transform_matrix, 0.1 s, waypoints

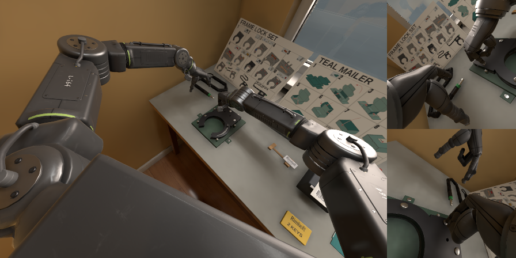R 608 100 831, 9 8 -99, 76 64 12, 0, tips 18 37 68, 14 40 105, 5 37 63, -8 34 56, -19 33 50. L 633 221 891, 0 0 -100, -76 65 0, 81, tips 13 11 103, 20 -89 104, 6 -90 105, -9 -33 55, -18 -33 50. Base. Camera 119 30 1369, 49 22 -84, 40 -91 0
right matrix: -0.642 0.762 0.091 0.608 0.767 0.637 0.079 0.100 0.002 0.121 -0.993 0.831; gripper: 0.000; thumb: 0.018 0.037 0.068; index: 0.014 0.040 0.105; middle: 0.005 0.037 0.063; ring: -0.008 0.034 0.056; little: -0.019 0.033 0.050
left matrix: -0.646 -0.763 -0.001 0.633 -0.763 0.646 0.000 0.221 0.000 0.001 -1.000 0.891; gripper: 0.081; thumb: 0.013 0.011 0.103; index: 0.020 -0.089 0.104; middle: 0.006 -0.090 0.105; ring: -0.009 -0.033 0.055; little: -0.018 -0.033 0.050
base: 0.000 0.000 0.000

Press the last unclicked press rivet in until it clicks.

right matrix: -0.641 0.762 0.093 0.607 0.767 0.636 0.079 0.098 0.001 0.123 -0.992 0.816; thumb: 0.019 0.037 0.068; middle: 0.005 0.036 0.062; little: -0.019 0.032 0.051
left matrix: -0.642 -0.767 -0.001 0.633 -0.767 0.642 0.001 0.221 0.000 0.001 -1.000 0.892; thumb: 0.012 0.011 0.103
